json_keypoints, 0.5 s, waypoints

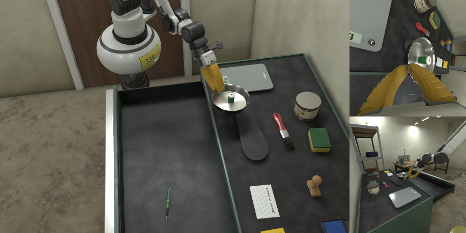R 671 -141 946, 63 -18 -75, 72 -22 66, 3. Camera 1315 -1129 2082, -46 50 -74, 78 62 -6
{"arm": {"points": [594.5, -118.4, 1036.1, 662.4, -138.1, 938.5, 678.7, -143.1, 953.4]}}

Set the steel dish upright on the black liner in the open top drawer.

{"arm": {"points": [525.6, -262.1, 1022.7, 589.3, -294.2, 925.7, 602.9, -301.1, 939.0]}}
